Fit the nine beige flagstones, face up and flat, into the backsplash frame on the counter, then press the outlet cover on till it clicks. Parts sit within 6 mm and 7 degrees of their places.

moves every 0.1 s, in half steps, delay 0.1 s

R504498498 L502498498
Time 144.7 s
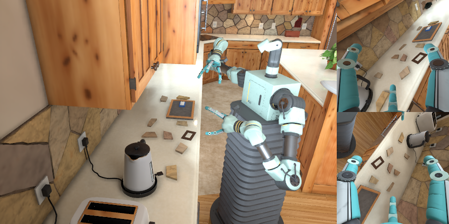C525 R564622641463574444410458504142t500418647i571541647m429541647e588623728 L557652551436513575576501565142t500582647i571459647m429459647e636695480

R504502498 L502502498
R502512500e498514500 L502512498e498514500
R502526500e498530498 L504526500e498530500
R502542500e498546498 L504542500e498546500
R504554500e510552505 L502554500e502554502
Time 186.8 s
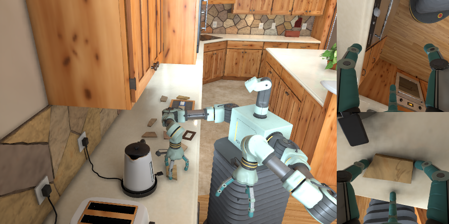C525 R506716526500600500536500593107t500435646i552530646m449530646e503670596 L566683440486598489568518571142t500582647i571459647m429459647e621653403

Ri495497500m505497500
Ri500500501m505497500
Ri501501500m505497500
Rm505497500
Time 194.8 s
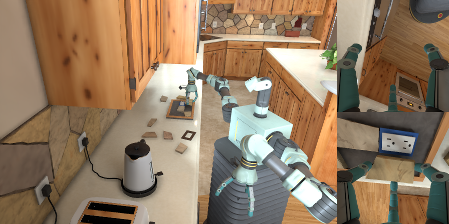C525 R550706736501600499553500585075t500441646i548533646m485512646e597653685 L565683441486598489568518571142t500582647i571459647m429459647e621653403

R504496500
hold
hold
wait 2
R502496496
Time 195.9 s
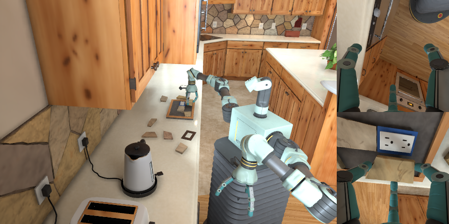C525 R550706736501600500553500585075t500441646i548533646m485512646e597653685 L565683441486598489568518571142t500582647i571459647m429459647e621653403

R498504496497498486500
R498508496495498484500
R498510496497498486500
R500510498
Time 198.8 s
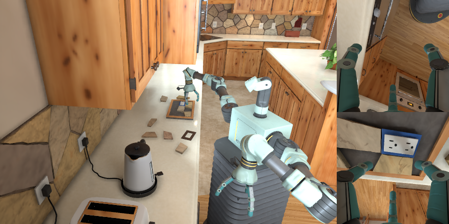C525 R546703731508600503552493585096t500446646i549529646m452528647e594651685 L565683441486598489568518571142t500582647i571459647m429459647e621653403

R451478413529498526500t500499501i496497501m509495500e578532501
R438480394530498530500t500499500i497498500m502499500e564544500
R423484375528498532500t500504500e538548500
R414486363524498529500t500501500i499500500m499501500e506542502
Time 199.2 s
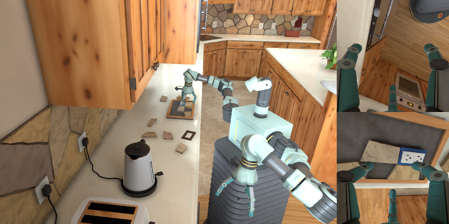C525 R534700713490597521552487584091t500444647i547527647m455526647e606657685 L566683441486598489568518571142t500582647i571459647m429459647e621653403

R408488354516498527500t500504500i495497500m504497500e468538506
R407490352509498523500t500500499i499499500m501500500
R406492354501498518500t500504500i494496500m504497500
R406496356493498514500t500501500i502501500m497502500e402512502
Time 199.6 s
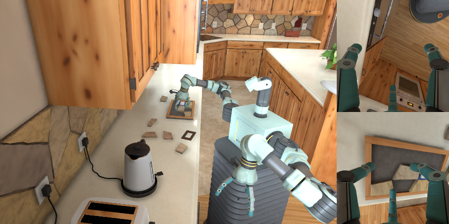C525 R518699691479594527553488584087t500446646i544525647m457525647e598662686 L565683441486598489568518571142t500582647i571459647m429459647e621652403

R406496358489496509500t500501500e384508495
R406496358487496509500e374508489
R406498358486496507500
R406500358484498505500
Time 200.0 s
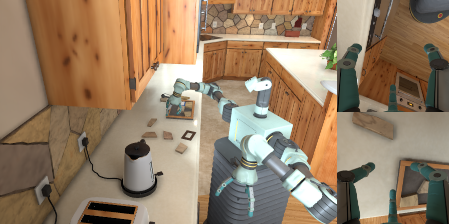C525 R501699666473594520552496585089t500447646i546526647m455526647e577663684 L565683441486598489568518571142t500582647i571459647m429459647e621653403

R406502358482498503500
R406504358482498501500
R410508364484496499500
R417510375488496499500
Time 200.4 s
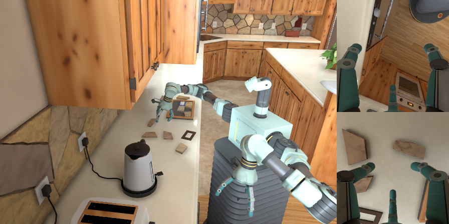C525 R484700641472596510551505586090t500447646i546526647m454526647e554662676 L565683441486598489568518571142t500582647i571459647m429459647e621653403

R430512394492498502500
R445514413494500502500
R462516438e448500461
R476516459
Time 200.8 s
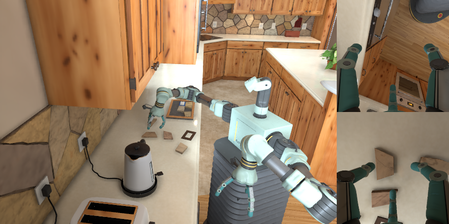C525 R473703624473596506550509586090t500447646i546526647m454526647e539663667 L565683441486598489568518571142t500582647i571459647m429459647e621653403

R487510479
hold
hold
hold
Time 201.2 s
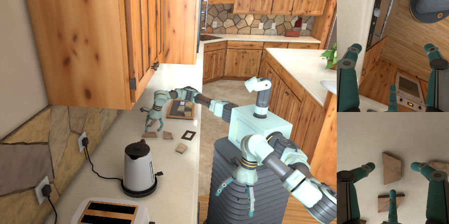C525 R471705621472596506550509586090t500447646i546526647m454526647e537662666 L565683441486598489568518571142t500582647i571459647m429459647e621653403

hold
hold
hold
R502496502
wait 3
R502516500495498478500t500504500i497499500m503498500
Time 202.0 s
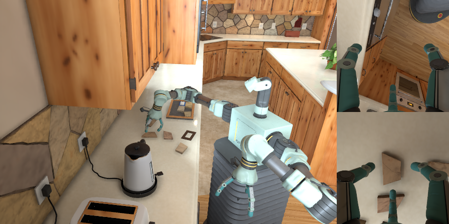C525 R471705621473596506550509586090t500447646i546526647m454526647e537662666 L565683441486598489568518571142t500582647i571459647m429459647e621653403

R500534500490498457500t500505500i496498500m504497500
R498548500489498451500t500505500
R498550500492500463500t500505500i496497500m504498500
R500540500497500480500t500505500i496497500m505498500
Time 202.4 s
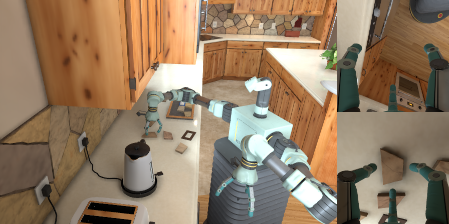C525 R471712621496600500551501586080t500453646i542525647m458524647e531663661 L565683441486598489568518571142t500582647i571459647m429459647e621653403

R504524500t500505500i496497500
Rt500505500i496498500m504498500
R504502500t500505500i495498500m504497500
Rt500505500i495498500m504497500
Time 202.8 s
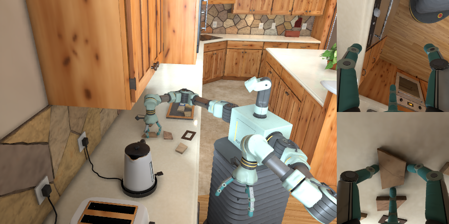C525 R471716621500600500551500586068t500459646i537521647m464521647e530664660 L566683441486598489568518571142t500582647i571459647m429459647e621653403

Rt500505500i495497500m504497500
Rt500499500i500499500m505498500
Rt500502499i497497499m503498499
Rt500506499i492495498m507496498
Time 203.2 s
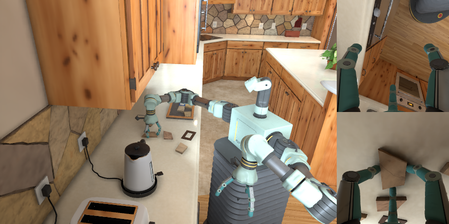C525 R471716621500600500551500586065t500459647i536521647m466520647e530664660 L565683441486598489568518571142t500582647i571459647m429459647e621653403

Rt500510498i487493497m510494497
Rt500510498
Rm510494498
Ri489492497
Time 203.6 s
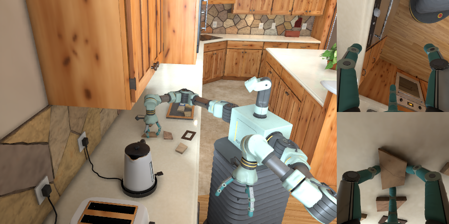C525 R471716621500600500551500586062t500461646i534521646m467519646e530664660 L565683441486598489568518571142t500582647i571459647m429459647e621653403

R502492500
R502472500
R504452500
R510442507500504504500
R521444519501512510500
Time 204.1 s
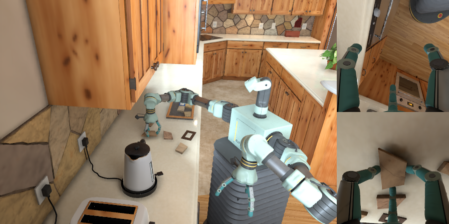C525 R471710622500600500551500586062t500461646i535521646m467519646e530662660 L565683441486598489568518571142t500582647i571459647m429459647e621653403

R538450542503524520500
R558456566506536526500
R579462593508550535500
R594468610508560537500i490491497
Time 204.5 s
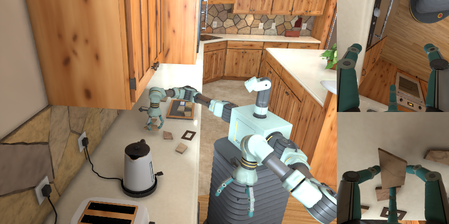C525 R479703632485599505567506574062t500461646i535521646m467519646e543661670 L565683441486598489568518571142t500582647i571459647m429459647e621653403

R603474622506568532500
R607480626502572526500
R607486628499572518500
R607492630497572512500e634514536
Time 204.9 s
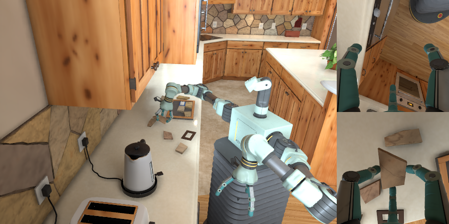C525 R495699652473595515587518546062t500461646i535520646m467519646e570663683 L566683441486598489568518571142t500582647i571459647m429459647e621653403

R607496630494572508500e627516525
R607498630492572506500e623510515
R607500630488572501500e614498509
R606502632482572495500e598494502
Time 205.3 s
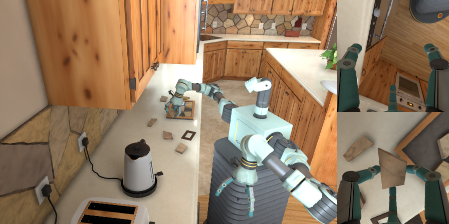C525 R516699678478595523597523498062t500461646i535520646m467519646e592665686 L565683441486598489568518571142t500582647i571459647m429459647e620653403

R605508630475572488500
R599514626469570486500
R588518613467560484500
R573520594469550484500
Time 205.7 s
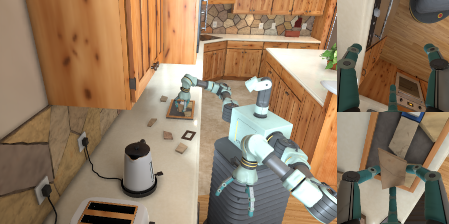C525 R532702698491599514590514459062t500461646i535520646m467519646e605663685 L566683441486598489568518571142t500582647i571459647m429459647e621653403

R552522567475536488500e502498500
R536522542484524491500
R519514521492512496500
hold
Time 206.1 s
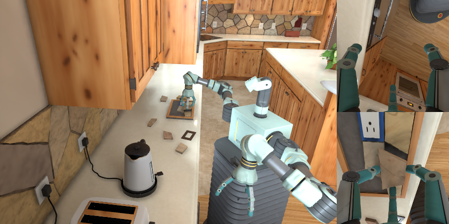C525 R541706709500600500580500439062t500461646i535520646m467519646e605663685 L565683441486598489568518571142t500582647i571459647m429459647e621653403

hold
R502496498
hold
hold
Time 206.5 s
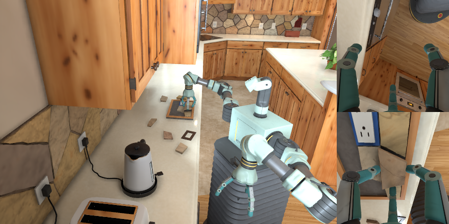C525 R541707710500600499579499439062t500461646i535520646m467519646e605663685 L565683441486598489568518571142t500582647i571459647m429459647e621653403

hold
hold
R502496496
hold
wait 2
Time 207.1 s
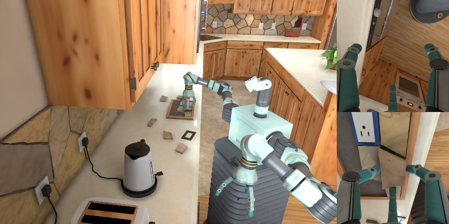C525 R541707710500600499579499439062t500461646i535520646m467519646e605663685 L565683441486598489568518571142t500582647i571459647m429459647e621653403

R504496498500500502500
R506500498497502510500
R508504498493502516500
R508508500493502516500m508494498
R506508500
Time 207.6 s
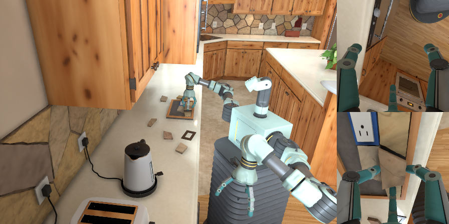C525 R541708709493600496578503438062t500461646i535520646m467519646e608667685 L565683441486598489568518571142t500582647i571459647m429459647e621653403

R504508500498502506500
R502508498
R502506498500500502500
hold
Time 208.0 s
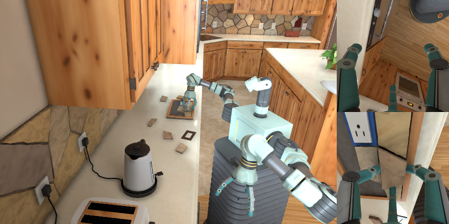C525 R541710709491599495578504437062t500461646i535520646m467518646e609669685 L565683441486598489568518571142t500582647i571459647m429459647e621653403

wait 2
Rt500505499i494495499m504497499
R502494498t500501500i499500500m501500500
R502492498t500499500i501501500m499501500
R502488498t500498500i502501500m498501500
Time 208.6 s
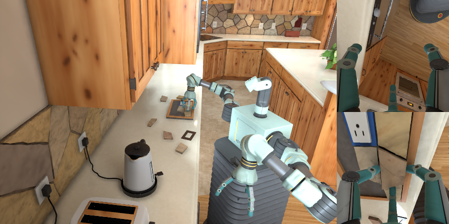C525 R542710709491599496578504437065t500460647i536521647m466519647e609669685 L565683441486598489568518571142t500582647i571459647m429459647e621653403

R502470498t500496500i503501500m497502500
R498452496504500502500t500490500i509505500m490506500
R477442477526496508500t500491500i507504500e500488500
R453444453547490511500e500492500
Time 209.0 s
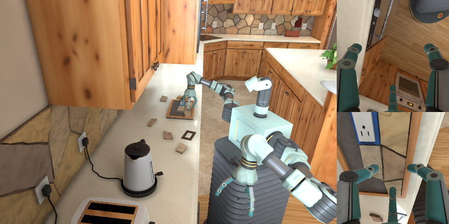C525 R540704709490599500578508438080t500452647i542524647m459523647e609666685 L565683441486598489568518571142t500582647i571459647m429459647e621653403

R424460429551482513500i502501500e478490505
R407476416539478512500t500499500e451488509
R407492418524478507500e433494510
R422498431516480505500e433498508
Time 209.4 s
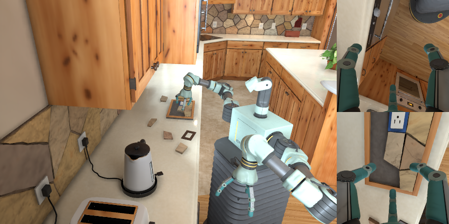C525 R523699695481595525584529454085t500449647i544525647m456525647e603664685 L565683441486598489568518571142t500582647i571459647m429459647e620653403

R452498459
hold
R498496496
hold
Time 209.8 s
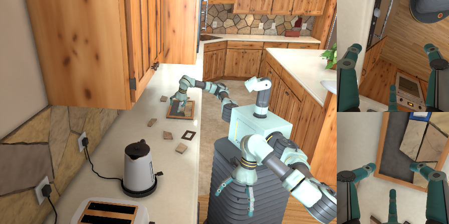C525 R519699691479594526585531458085t500449647i544525647m456525647e597664686 L565683441486598489568518571142t500582647i571459647m429459647e621653403

hold
hold
B497495500
B493487500
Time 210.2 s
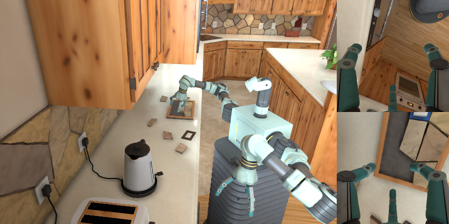C525 R519699691479594526585531458085t500449647i544525647m456525647e597664687 L565684441486598489568518571142t500582647i571459647m429459647e621653403

B488478501
B483470501
B478461501
B475454501
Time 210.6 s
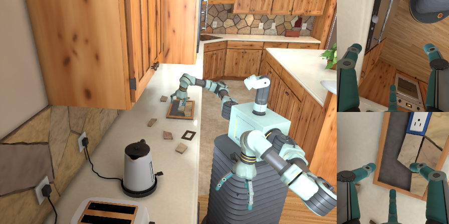C525 R521698708479594526586531458085t500449647i544525647m456525647e600664700 L569683457486598489568518571142t500582647i571459647m429459647e623653417

B472449501
B469445501
B468441501
B467439501
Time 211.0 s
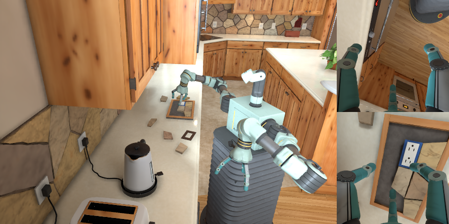C525 R524698735479594526586531458085t500449647i544525647m456525647e603664726 L573683484486598489568518571142t500582647i571459647m429459647e627653443

B467439501
B467441501
B468444501
B471448501
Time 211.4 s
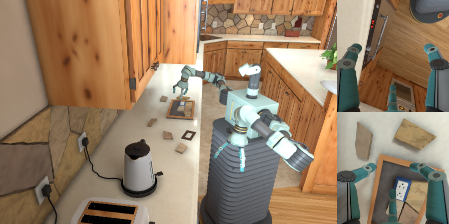C525 R528699763479594526586530459085t500449647i544525647m456525647e606664755 L577683513486598489568518571142t500582647i571459647m429459647e632653472

B474453502
B478459501
B481466501
B486475500
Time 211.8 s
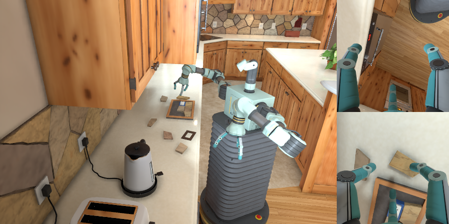C525 R530699780479594526586530459085t500449647i544525647m456525647e608664775 L580683530486598489567518572142t500582647i571459647m429459647e635653492

B491484501
B496493500
hold
hold
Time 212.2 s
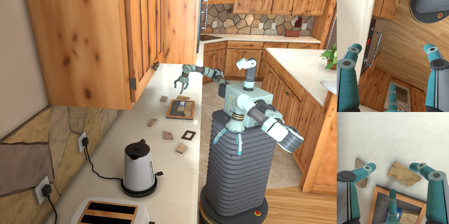C525 R531699784479594526586531459085t500449647i544525647m456525647e609664780 L581683534486598489567518572142t500582647i571459647m429459647e637653497

hold
hold
hold
hold
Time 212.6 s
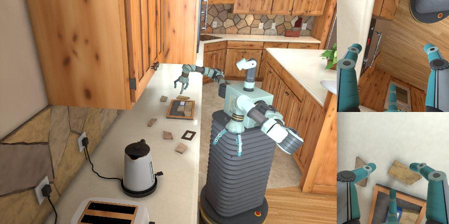C525 R531699784479594526586530459085t500449647i544525647m456525647e609664780 L580683535486598489567518572142t500582647i571459647m429459647e636653497

hold
R502496496
hold
hold
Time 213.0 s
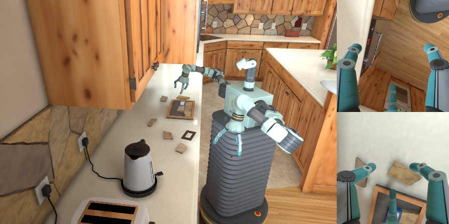C525 R530699784479594526586531459085t500449647i544525647m456525647e609664780 L580683534486598489567518572142t500582647i571459647m429459647e636653497

hold
R504516500485500487500t500503500i497498500m503499500
R506536502469500474500t500505500i496498500m505498500
R506552502462500470500t500505500i496498500
R508556502466500472500t500505500i496498500m504497500
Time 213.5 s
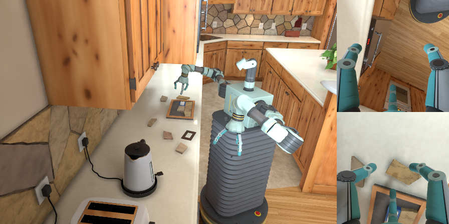C525 R531704784490599512589514456078t500453647i541524647m460524647e605663780 L581683534486598489567518572142t500582647i571459647m429459647e636653497

R506558502475500481500t500505500i496497500m504497500
R506554500485500487500t500505500i496497500m504497500e482516499 Le498502500
R504540500t500505500i496497500m504498500
R502524498t500505500i495498500m504498500
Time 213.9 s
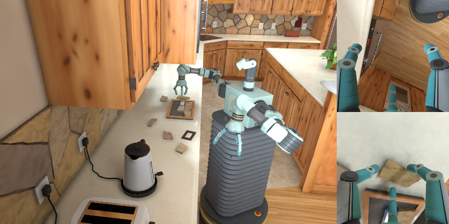C525 R532714784500600501589501455068t500458647i537521647m463521647e602665780 L580683534486598489567518572142t500582647i571459647m429459647e636653497

R502510498500500500500t500505500i495498500m504498500
Rt500505500i495498500m504498500
Rt500499500i495497500m501499500
Rt500503499i496497499m504498499
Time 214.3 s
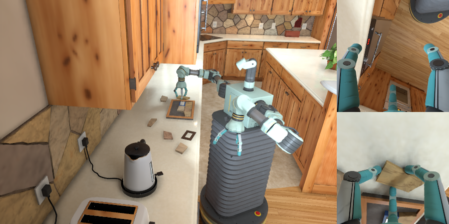C525 R532716784500600500589500455060t500462647i533519647m466519647e602666780 L580683534486598489567518572142t500582647i571459647m429459647e636653497

Rt500506499i492495498m509495498
Rt500510497i489494496m513493496
Rt500509498m512494497
hold
Ri489494497
R502492500
R502472500
R502452498500498500500
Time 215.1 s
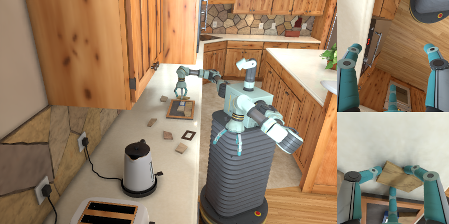C525 R532715784500600500589500455058t500464646i532518646m467519646e602665780 L580683535486598489567518572142t500582647i571459647m429459647e636653497

R501440486504492502500
R498442470508484506500
R491446441517468513500
R485452415525452519500e500498500
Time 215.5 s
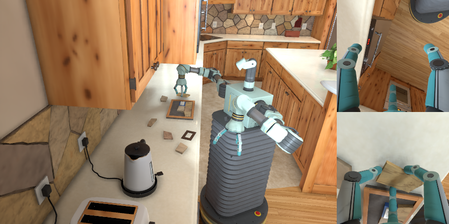C525 R531706780496600505593505463058t500464646i532518646m467519646e602662780 L580683534486598489567518572142t500582647i571459647m429459647e636653497

R479460387531434522500e488504499
R474466364533422520500i488495497m511493497e470502498
R471474352529416514500e444494495
R469482348524412507500e420494489
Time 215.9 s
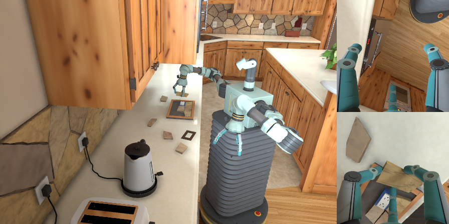C525 R526700758479596518598520509057t500464646i532518646m467518646e598662779 L581683534486598489567518572142t500582647i571459647m429459647e636653497

R467488350516412499500
R467494350512412495500
R467498350509412488500
R467502350505412482500
